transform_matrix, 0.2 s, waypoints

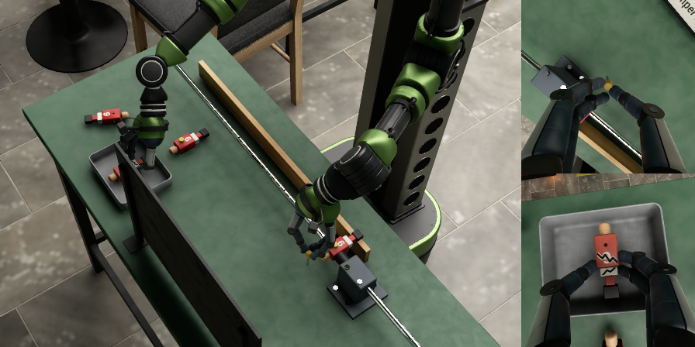R 681 -78 30, 51 1 -86, 3 -100 0, 25, tips 0 -22 145, 12 21 146, -12 19 146. L 487 381 136, 26 23 -94, 66 -75 0, 2, tips 0 10 146, 12 -12 147, -12 -5 145. Base. Camera 997 987 1530, -31 -48 -82, -85 53 1
right matrix: 0.857 0.029 0.514 0.681 0.025 -1.000 0.014 -0.078 0.514 0.000 -0.858 0.030; gripper: 0.025; thumb: 0.000 -0.022 0.145; index: 0.012 0.021 0.146; middle: -0.012 0.019 0.146
left matrix: 0.710 0.656 0.256 0.487 0.616 -0.754 0.227 0.381 0.342 -0.004 -0.940 0.136; gripper: 0.002; thumb: 0.000 0.010 0.146; index: 0.012 -0.012 0.147; middle: -0.012 -0.005 0.145
base: 0.000 0.000 0.000

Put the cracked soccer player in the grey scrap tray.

right matrix: 0.857 0.029 0.514 0.681 0.025 -1.000 0.015 -0.078 0.514 0.000 -0.858 0.026; gripper: 0.023; thumb: 0.000 -0.023 0.145; index: 0.012 0.022 0.146; middle: -0.012 0.020 0.146
left matrix: 0.710 0.656 0.256 0.487 0.616 -0.754 0.226 0.381 0.342 -0.003 -0.940 0.136; gripper: 0.000; thumb: 0.000 0.006 0.144; index: 0.012 -0.004 0.144; middle: -0.012 -0.004 0.145
